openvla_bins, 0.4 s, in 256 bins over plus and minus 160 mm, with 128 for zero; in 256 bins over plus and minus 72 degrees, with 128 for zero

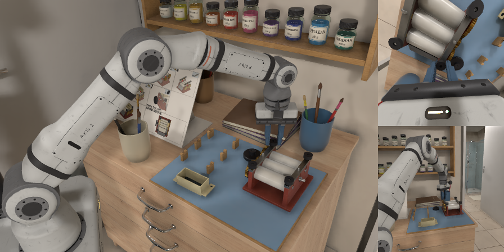R 254 43 975, 8 82 57, -99 0 13, 23. Camera 722, -7 -82 -57

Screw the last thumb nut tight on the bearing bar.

127 129 128 135 201 179 0
